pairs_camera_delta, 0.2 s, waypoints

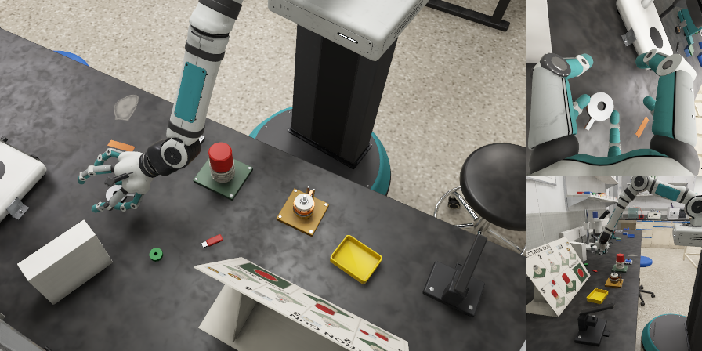R -380 30 1237, -80 35 49, 9 -73 67, 101, tips 0 -61 147, 58 -19 146, 36 49 146, -31 45 147, -48 -17 147. Base. Camera 1153, -1 -54 -84

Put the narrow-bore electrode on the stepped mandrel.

position x=+57 y=-6 z=-25 rotation rx=+1.4 ry=-3.9 rz=-5.0 grip=-3 thumb thumb_x=+0 thumb_y=-1 thumb_z=+0 index index_x=+0 index_y=+0 index_z=+0 middle middle_x=+0 middle_y=+0 middle_z=+0 ring ring_x=-1 ring_y=-5 ring_z=+0 little little_x=+3 little_y=+4 little_z=-1 | base forward=+0 left=+0 turn_left=+0.0
